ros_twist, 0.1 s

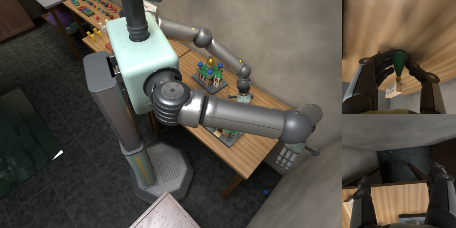R 622 -421 916, 8 -19 -98, -93 -36 -1, 126, tips 0 -76 145, 23 74 147, 0 74 147, -23 74 147. L 628 -39 831, 21 -16 -96, 61 79 0, 26, tips 0 22 145, 23 -17 146, 0 -21 147, -23 -17 146. Base. Camera -33 -574 1865, 16 54 -82, 93 -36 -5

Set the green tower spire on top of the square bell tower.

right_twist: {linear: {x: 0.000, y: 0.000, z: 0.000}, angular: {x: 0.00, y: 0.00, z: 0.00}}
right_gripper: {position: 0.126}
right_thumb: {thumb_x: 0.000, thumb_y: 0.000, thumb_z: 0.000}
right_index: {index_x: 0.000, index_y: 0.000, index_z: 0.000}
right_middle: {middle_x: 0.000, middle_y: 0.000, middle_z: 0.000}
right_ring: {ring_x: 0.000, ring_y: 0.000, ring_z: 0.000}
left_twist: {linear: {x: 0.000, y: 0.000, z: 0.000}, angular: {x: 0.00, y: 0.00, z: 0.00}}
left_gripper: {position: 0.011}
left_thumb: {thumb_x: 0.000, thumb_y: -0.033, thumb_z: -0.014}
left_index: {index_x: 0.000, index_y: 0.021, index_z: -0.005}
left_middle: {middle_x: 0.000, middle_y: 0.021, middle_z: -0.008}
left_ring: {ring_x: 0.000, ring_y: 0.021, ring_z: -0.006}
cmd_vel: {linear: {x: 0.000, y: 0.000}, angular: {z: 0.00}}
